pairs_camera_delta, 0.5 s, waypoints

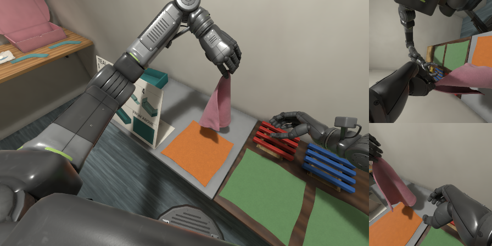R 309 18 515, -65 23 72, 31 -79 53, 39, tips 15 20 124, 21 74 125, 4 74 125, -13 74 121, -28 76 109. L 137 -163 486, 56 37 74, -33 -72 61, 0, tips 17 -44 124, 22 -53 127, 2 -46 124, -13 -47 122, -28 -49 109. Base. Head 14 52. Camera 1443, 0 -61 -79

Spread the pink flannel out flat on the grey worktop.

R: position x=+0 y=+0 z=+0 rotation rx=-0.1 ry=+0.0 rz=+0.0 grip=+1 thumb thumb_x=+0 thumb_y=+0 thumb_z=+0 index index_x=+0 index_y=+0 index_z=+0 middle middle_x=+0 middle_y=+0 middle_z=+0 ring ring_x=+0 ring_y=-1 ring_z=+0 little little_x=+0 little_y=+0 little_z=+0 | L: position x=+0 y=+0 z=+0 thumb thumb_x=+4 thumb_y=-33 thumb_z=-19 index index_x=-3 index_y=+25 index_z=-12 middle middle_x=+2 middle_y=+7 middle_z=-4 ring ring_x=+0 ring_y=+0 ring_z=+0 little little_x=+0 little_y=+0 little_z=+0 | base forward=+0 left=+0 turn_left=+0.0
